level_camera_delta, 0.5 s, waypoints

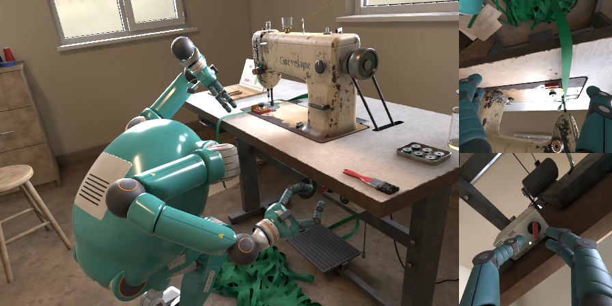R 163 478 765, 80 -15 58, -55 -57 62, 32, tips 0 -25 145, 12 24 147, -12 24 147. L -40 313 1172, 53 84 8, -16 1 99, 126, tips 0 89 137, 12 -88 138, -12 -88 138. Base. Camera 1150, -4 40 92, 99 11 0

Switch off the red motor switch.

R527492519500500501488t500507500i500492500m500492500 Li500500500m500500500
